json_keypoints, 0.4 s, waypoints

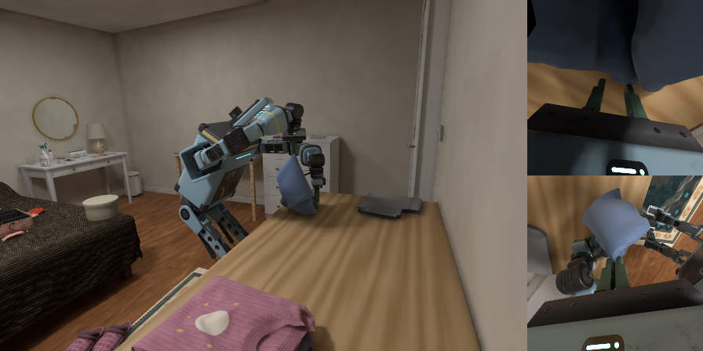R 524 -113 1096, -7 16 -98, -91 -42 0, 4. L 607 -2 838, 1 1 -100, -37 93 1, 34. Base. Camera 1006 -1441 1333, -43 87 -24, 90 43 -4
{"right": {"points": [532.4, -131.9, 1214.3, 534.9, -107.6, 1096.2, 513.2, -117.5, 1096.1]}, "left": {"points": [606.4, -3.4, 958.2, 597.0, 23.1, 838.4, 617.2, -27.3, 838.0]}, "base": [0.0, 0.0, 0.000]}

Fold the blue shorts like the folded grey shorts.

{"right": {"points": [532.2, -132.0, 1214.9, 533.0, -108.4, 1096.8, 514.8, -116.8, 1096.7]}, "left": {"points": [596.6, -10.3, 940.4, 588.1, 16.5, 820.6, 606.7, -34.5, 820.2]}, "base": [0.0, 0.1, 0.000]}
